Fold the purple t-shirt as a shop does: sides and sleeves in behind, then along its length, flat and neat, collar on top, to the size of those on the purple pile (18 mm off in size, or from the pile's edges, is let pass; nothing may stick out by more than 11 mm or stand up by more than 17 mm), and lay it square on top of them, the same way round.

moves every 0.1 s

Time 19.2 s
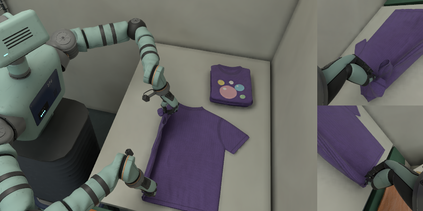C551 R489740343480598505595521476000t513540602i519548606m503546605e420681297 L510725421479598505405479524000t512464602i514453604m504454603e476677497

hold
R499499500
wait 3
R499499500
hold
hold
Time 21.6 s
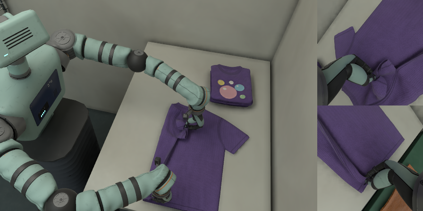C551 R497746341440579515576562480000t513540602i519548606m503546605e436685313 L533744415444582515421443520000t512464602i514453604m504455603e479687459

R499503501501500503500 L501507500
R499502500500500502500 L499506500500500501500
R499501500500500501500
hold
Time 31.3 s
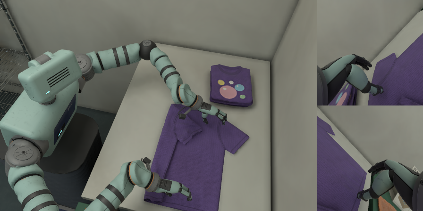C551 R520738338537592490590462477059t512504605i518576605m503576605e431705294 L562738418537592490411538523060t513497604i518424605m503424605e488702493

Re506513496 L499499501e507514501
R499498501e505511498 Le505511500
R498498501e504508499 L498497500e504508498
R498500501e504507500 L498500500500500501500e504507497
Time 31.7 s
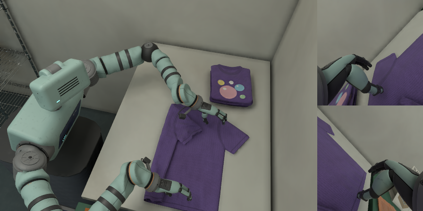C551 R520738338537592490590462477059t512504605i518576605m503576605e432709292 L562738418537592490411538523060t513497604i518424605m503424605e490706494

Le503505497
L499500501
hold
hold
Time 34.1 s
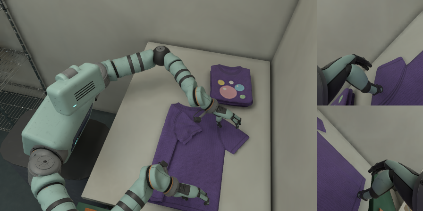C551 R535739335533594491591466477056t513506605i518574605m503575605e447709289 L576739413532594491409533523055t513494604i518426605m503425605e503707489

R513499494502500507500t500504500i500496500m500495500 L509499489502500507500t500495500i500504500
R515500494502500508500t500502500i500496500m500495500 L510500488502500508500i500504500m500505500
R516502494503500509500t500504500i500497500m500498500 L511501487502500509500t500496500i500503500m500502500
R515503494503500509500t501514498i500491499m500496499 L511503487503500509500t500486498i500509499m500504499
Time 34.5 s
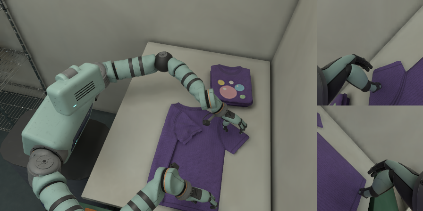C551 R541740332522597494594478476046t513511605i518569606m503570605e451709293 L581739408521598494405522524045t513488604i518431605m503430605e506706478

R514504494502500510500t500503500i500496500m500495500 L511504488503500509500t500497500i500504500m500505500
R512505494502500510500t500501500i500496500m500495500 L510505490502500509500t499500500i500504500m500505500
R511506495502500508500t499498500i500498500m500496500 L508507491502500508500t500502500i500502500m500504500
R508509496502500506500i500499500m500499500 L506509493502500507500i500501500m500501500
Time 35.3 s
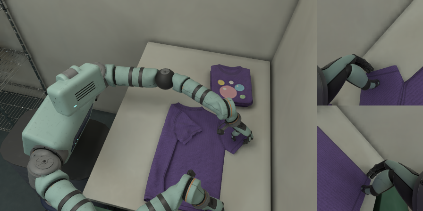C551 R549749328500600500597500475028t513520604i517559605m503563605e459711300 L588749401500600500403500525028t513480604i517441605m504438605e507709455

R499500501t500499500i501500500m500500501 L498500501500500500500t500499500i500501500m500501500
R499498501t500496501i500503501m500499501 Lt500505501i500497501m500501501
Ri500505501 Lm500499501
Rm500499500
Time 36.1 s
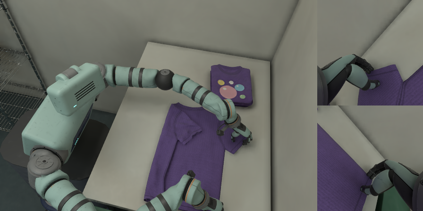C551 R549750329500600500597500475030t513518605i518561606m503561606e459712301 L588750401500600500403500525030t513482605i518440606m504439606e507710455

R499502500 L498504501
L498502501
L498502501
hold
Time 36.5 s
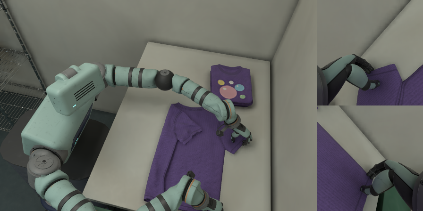C551 R549751328500600500597500475030t513518604i518561606m503561606e459712301 L588751401500600500403500525030t513482605i517440606m504439605e507711455

L498502501
R499500501 Lt499500500
hold
Rt500503499i500497499m500498499 L497503501t500496500i500503500m500501500
R498500501t500508499i500494499m500497499 L497502501t500492499i500505499m500502500
Rt501516496i500489497m500494498 L497502502t501485497i500510498m500505499
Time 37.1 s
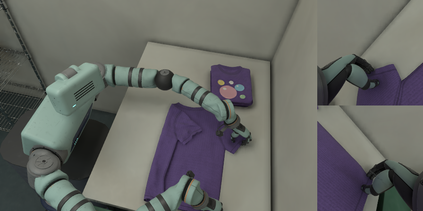C551 R549751329500600500597500475022t513523604i518557605m503559605e459713300 L587751401500600500403500525023t513478604i517443605m504441605e507711455

R498500501t502524492i499485495m500492497 L496502502t502477492i500515495m500508497
R497500501t503522491i499485495m500491497 Lt503476491i500516495m500509498
R497499501t502515494 L496500502t502484493
R497498501i500490497m500495500 L495499502t502487495i499510497m500504500
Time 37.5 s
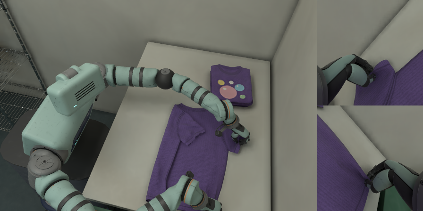C551 R548751329500600500597500475001t514536600i517549603m503551602e459713300 L586751401500600500403500525000t514463600i518452603m504450602e508711457

R496499501t502514494i500489496m500495499 L495500502m500503500
Rt502515493i500488496m500494499 L496501502t502486494i499512496m500504500
R497500501i500487496 Lt502488495i499512496
R497501502t502516492m501494498 L497501502t502485493i499514495m500505499
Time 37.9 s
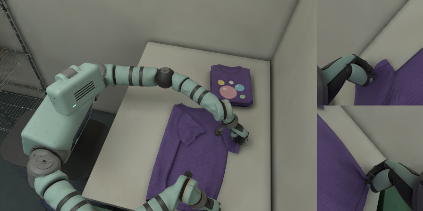C551 R547751329500600500597500475001t514536601i518548604m503550603e458713299 L586751401500600500403500525000t513464601i517452604m503452603e508711458

Rt502517492i499486495m501493498 L496502502t502486494i499513495
R498501501t501518492i498486494 Lt502482492i500515494m500505499
R497501501i498485494m500493498 L497501501t503482491i500516493m501505498
Rt502519491m500493497 L496501501t502481491m501505498
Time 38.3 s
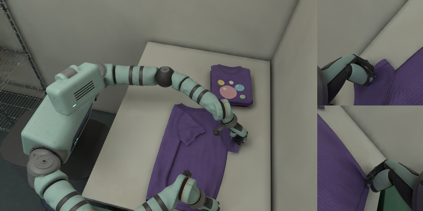C551 R546751330501600500597499475000t513535602i515548604m504548604e458713299 L585751402500600500403500525000t514463602i523454604m504454603e508711459

R497501500 Li495516493m500505498
R497501500t503520490i503484493m500493497 L497501501t502482491i493511495
Lt503482491m500506498
L498501501i494512494
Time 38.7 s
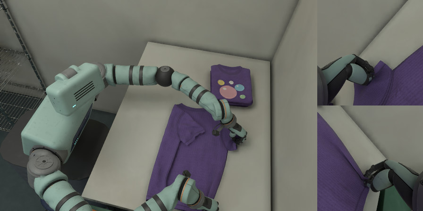C551 R546751329500600500597500475000t513536602i524544603m503548604e457712298 L584751402500600500403500525000t510461601i519455604m503453603e508711460

R499500501i493487494 Li497515493
Rt503519491i493491496m501492497 Lm501507498
Ri495489495 L499501501t505482490
R500500499i499486494
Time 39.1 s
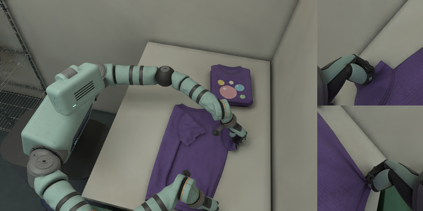C551 R546751330500600500597500475000t510537602i518545604m504548604e457712298 L584751402500600500403500525000t511461602i520456604m503454603e508711460

Rt506520490i499485493m500491496
hold
Rm500491496
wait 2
R499498500 L498497501
R499496500 L497493502
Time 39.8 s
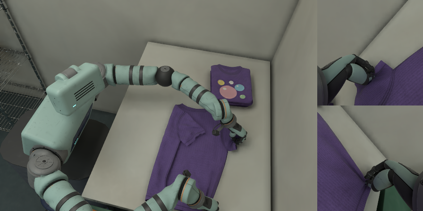C551 R546751330500600500597500475000t510537602i520545604m503548604e457712298 L584751402500600500403500525000t511461602i520456604m503454604e508711460

R499494500 L496489502t504481490m501507497
R498492501 L495486502
R497491501 L494484502
R497492501 L493484503
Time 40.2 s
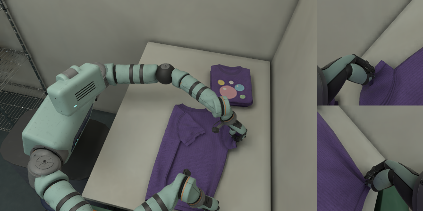C551 R546748329500600500597500475000t510537602i520545604m503548605e457711298 L583746402500600500403500525000t511461602i520456604m503454604e508708462

R498492501501501501500 L492484503500499501500i496515493
R498492501 L491484503
R497492501499500499500 L489483503500500499500m500508497
R495491501499500497500 L487481504499500498500t505480490i498516492
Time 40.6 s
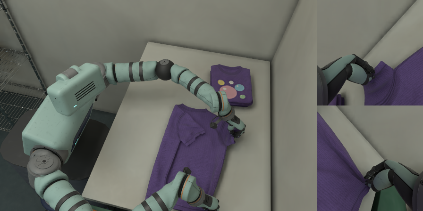C551 R545746330500600500597500475000t510537602i520545604m503548605e457710298 L579739403500600500403500524000t510461602i518455605m503454604e507705466

R493491502499500497500 L485480505499500497500m501508497
R492491502499500497500 L483481505499500497500
R492492502499500497500 L481483506499500497500t506480489i499517491
R492493502499500497500 L479485506499500497500
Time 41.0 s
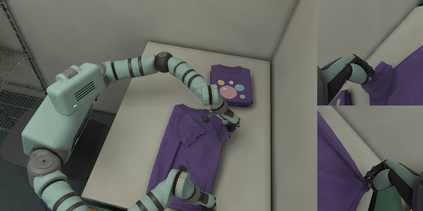C551 R542742330505600499597495475000t510537602i520545604m503548605e455708296 L573732405506600498403506524000t510461602i517455605m503454604e506701474

R490494503499500495500 L478486507499500496500m501509496
R488494503499500493500 L476487507498500494500
R487495503498500493500 L473489508498500493500e493494523
R487496504498500492500 L472492508498500493500e493494521
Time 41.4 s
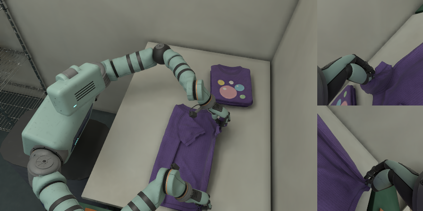C551 R538740331514599496596485475000t510537602i520545604m503548605e450708292 L563727408515599496404515524000t510461602i518455605m503454604e503698484

R487497504498500492500 L473495508498500492500
R488499503498500491500 L473499508498500491500
R489500503497500490500 L473503508498500491500
R489502503497500490500 L474507508498500490500
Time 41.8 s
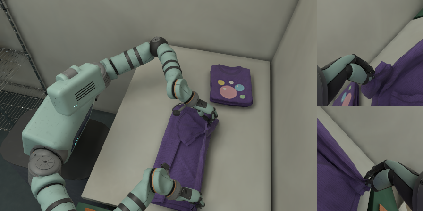C551 R534740333528596493593471476000t510537602i520545604m503548605e446709289 L551726411528596493407529523000t510461602i518455605m503454605e500697493

R489503503497500490500 L475509507498500490500
R490504502497500490500 L477511506497500491500
R491504502497500490500 L479513506498500491500
R492504503497500490500 L481514506498500491500
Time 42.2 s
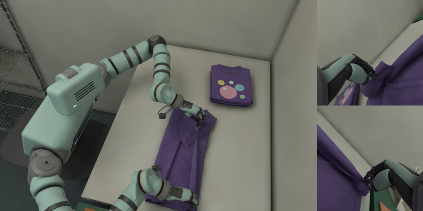C551 R530742333543590489587456477000t510537602i520545604m503548605e442713286 L542731414542590489413544522000t510461602i518455605m503454605e498700499

R493505503498500491500 L484515505498500492500
R494505502498500491500 L486516504498500492500
R495505501498500492500 L488515503498500492500
R496505501498500493500e498507499 L490514502498500493500
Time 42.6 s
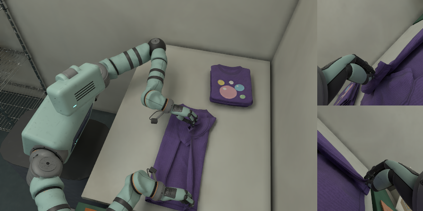C551 R528744334554583486580444479000t510537602i520545604m503548605e440718285 L536738415554583486419555521000t510461602i518455605m503453605e498706501

R496504501498500494500 L492512502499500495500
R497504501499500495500 L493510502499500496500
R498504501499500496500 L494508502499500496500
R498503500499500497500 L496507501499500497500e501506498
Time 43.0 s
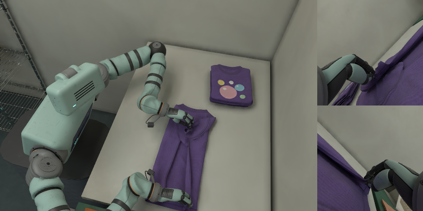C551 R527746334561578485575437480000t510537602i520545604m503548605e439720285 L534743416559579485423561519000t510461602i518455605m503453605e498711501

R498502500499500497500 L497506501499500497500
R498501501499500497500 L497504501
R499501501 L498502501500500499500
hold
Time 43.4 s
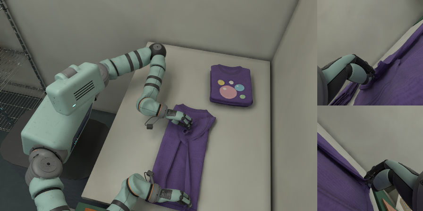C551 R527748334563576484573435481000t510537602i520545604m503548605e439722285 L533745416561577484425564519000t510461602i518455605m503453605e498713501

L499499500
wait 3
L500499500
hold
hold
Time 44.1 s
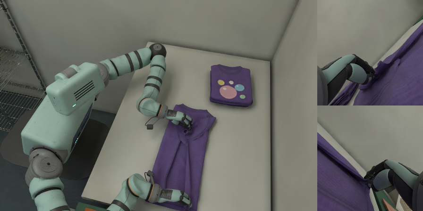C551 R527748334563576484573435481000t510537602i520545604m503548605e439722285 L533746416562577484425564519000t510461602i518455605m503453605e498713501

hold
Le500508500
Le499525503
Le497539503
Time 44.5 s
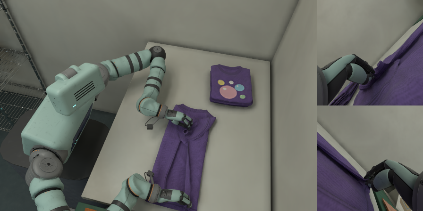C551 R527748334563576484573435481000t510537602i520545604m503548605e439722285 L533746416561577484425563519000t510461602i518455605m503453605e498718502

Le494546502
L499498500e491548499
Le489550496
Le487552492
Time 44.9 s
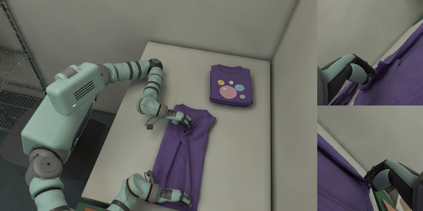C551 R527748334563576484573435481000t510537602i520545604m503548605e439722285 L534745416562577484425564519000t510461602i518455605m503454605e495738502

Le485553487
R500501502 L502498502500500499500
hold
R500497502
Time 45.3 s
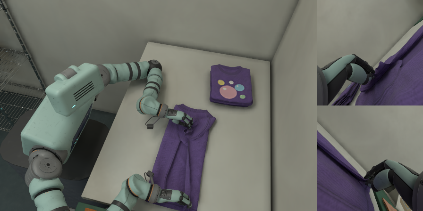C551 R527748334563576484573435481000t510537602i520545604m503548605e439722285 L534744416562577484426564519000t510461602i518455605m503454605e494740502

hold
hold
hold
hold
Le504482502
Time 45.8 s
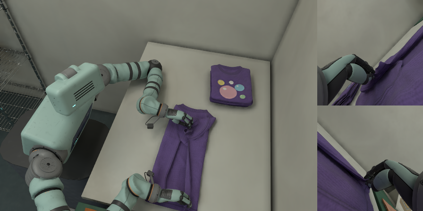C551 R527748334563576484573435481000t510537602i520545604m503548605e439722285 L534744416562576484426564519000t510461602i518455605m503454605e494740502

Le508465503
Le508459502
Le506461500
Le505462497
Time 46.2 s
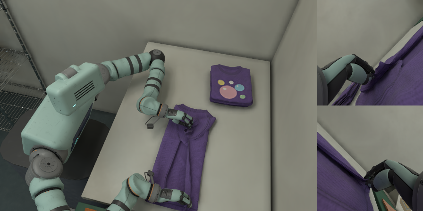C551 R527747334563576484573435481000t510537602i520545604m503548605e439722285 L534744416563576484426565519000t510461602i518455605m503454605e497724503

Le504463495
Le503469494
hold
hold
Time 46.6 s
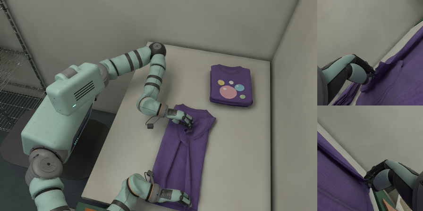C551 R527748334563576484573435481000t510537602i520545604m503548605e439722285 L534744416563576484426565519000t510461602i518455605m503454605e498712501

hold
L499499501
R499499500 L499500501
R499500500e500498502 L499500500e499496498
Re499495504 Le498493497
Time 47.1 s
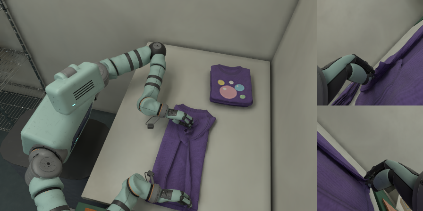C551 R527748334563576484573435481000t510537602i520545604m503548605e439722285 L534745417562577484426564519000t510461602i518455605m503454605e498711501

Re498493505 Le497493497
Re497493505 Le496493497
R499501500e497491506 L499501500500500501500e495491496
Re497490507 Le495489496
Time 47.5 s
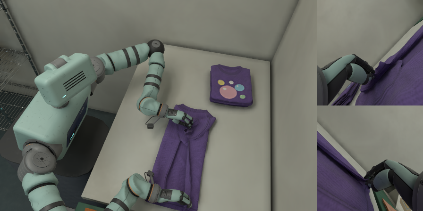C551 R527748334563576484573434481000t510537602i520545604m503548605e437718287 L534744417562577484426564519000t510461602i518455605m503454605e496707500

Re497489508 Le494489496
Re497488509 Le494488495
Re497488509 Le494487495
Re497489509 Le494488495
